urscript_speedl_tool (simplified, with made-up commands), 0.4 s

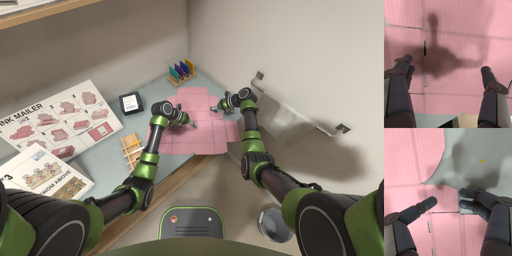R 173 777 595, -10 95 30, 99 10 1, 37, tips 0 -28 130, 12 27 131, -12 26 130. L -55 764 482, 2 98 22, 100 -2 0, 126, tips 0 75 145, 12 -74 147, -12 -74 147. Base. Head 0 58. Camera 800, 0 85 53, 100 0 0

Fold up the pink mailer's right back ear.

right: speedl(in_tool([0.002, 0.000, -0.001, 0.00, -0.02, 0.00]), a=5)
right: rq_move(180)
right: set_thumb([0.000, 0.000, 0.000])
right: set_index([0.000, 0.000, 0.000])
right: set_middle([0.000, 0.000, 0.000])
left: speedl(in_tool([0.019, 0.027, 0.069, 0.03, -0.05, 0.00]), a=5)
left: rq_move(0)
left: set_thumb([0.000, 0.000, 0.000])
left: set_index([0.000, 0.000, 0.000])
left: set_middle([0.000, 0.000, 0.000])
set_base([0.000, 0.000, 0.000])
set_head([0.00, 0.00])
